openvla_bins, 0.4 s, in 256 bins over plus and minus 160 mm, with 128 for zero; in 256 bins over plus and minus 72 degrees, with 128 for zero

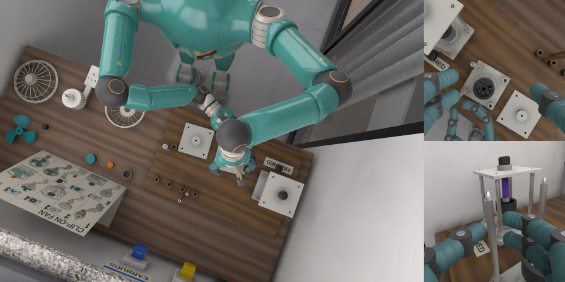R 113 5 934, 67 74 3, -74 67 -3, 16, tips 0 -17 144, 12 16 147, -12 16 146. L 62 82 767, 7 40 91, -98 21 -1, 71, tips 0 45 146, 12 -44 147, -12 -43 146. Base. Camera 1086, 0 -7 -100

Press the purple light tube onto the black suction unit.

59 120 125 135 121 129 88 128 124 129 128 132 128 128 132 128 128 128 128 128 128 128 145 128 128 128 128 128 128 128 128 128 128 128 128
